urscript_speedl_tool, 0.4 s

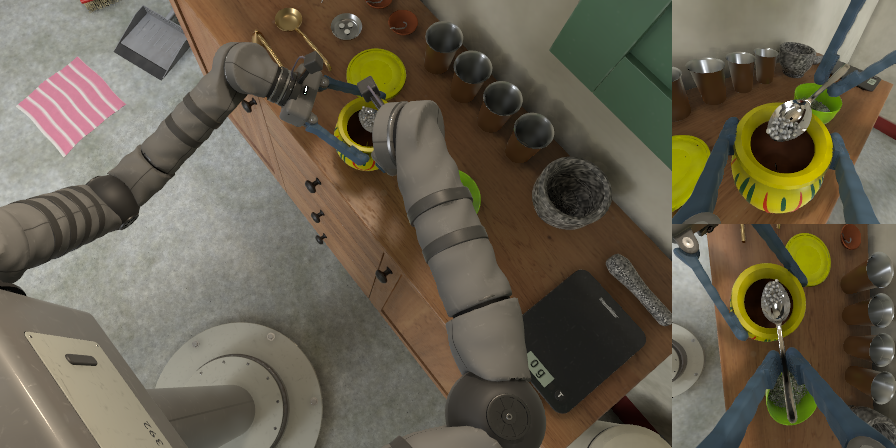R 103 821 380, 7 93 36, 70 -31 64, 7. L 51 877 447, 88 42 -23, -26 0 -97, 115. Camera 1772, -1 96 29, 100 1 0

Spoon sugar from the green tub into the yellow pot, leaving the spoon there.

speedl(in_tool([0.014, 0.010, -0.005, -0.36, -0.34, -0.50]), a=5) # right
rq_move(255) # right
speedl(in_tool([0.000, 0.000, 0.000, 0.00, 0.00, 0.00]), a=5) # left
rq_move(35) # left
